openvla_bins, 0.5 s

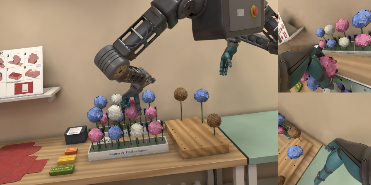R 515 -137 1647, -10 94 -32, -15 31 94, 96, tips 15 -12 123, 21 106 124, 4 106 125, -13 107 122. L -35 97 1461, 9 96 26, 73 11 -68, 91, tips 15 7 124, 24 -100 126, 6 -99 126, -10 -41 65. Base. Camera 617, -11 -97 -21

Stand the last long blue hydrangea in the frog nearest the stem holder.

128 128 128 128 128 128 255 128 128 128 128 128 128 128 128 128 128 128 128 127 118 125 128 128 128 251 128 128 128 128 128 128 128 128 128 128 128 128 128 128 128
